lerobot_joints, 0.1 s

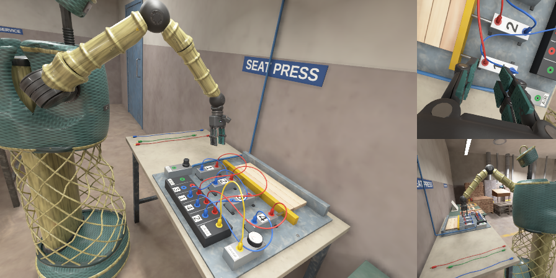R joints 132 -9 20 91 -36 -44 104, 809 -9 206, 14 -21 -97, -84 -54 0, 42. Torso joints 718. Base. Camera 688 -1067 649, 6 92 -38, 99 -1 12
{"j1.pos": 132.0, "j2.pos": -8.7, "j3.pos": 20.5, "j4.pos": 90.9, "j5.pos": -35.8, "j6.pos": -43.7, "j7.pos": 104.3, "grip.pos": 38, "t1.pos": 717.7, "forward.pos": 0.0, "left.pos": 0.0, "turn_left.pos": 0.0}

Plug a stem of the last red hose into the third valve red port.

{"j1.pos": 134.6, "j2.pos": -3.2, "j3.pos": 25.5, "j4.pos": 92.2, "j5.pos": -34.6, "j6.pos": -47.2, "j7.pos": 96.9, "grip.pos": 38, "t1.pos": 719.2, "forward.pos": 0.0, "left.pos": 0.0, "turn_left.pos": 0.0}
